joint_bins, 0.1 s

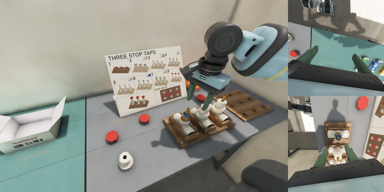R joints 131 66 -80 117 102 -105 130, 435 -327 972, 0 0 -100, 98 22 0, 53. L joints 140 64 -80 134 -66 103 -106, 349 260 995, 0 0 -100, 0 100 0, 110. Torso joints 334. Base. Camera 217 -32 1246, 73 -29 -62, -37 -93 0

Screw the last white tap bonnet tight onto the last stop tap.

124 118 128 133 126 132 123 123 128 128 128 128 128 128 128 255 128 128 128 128
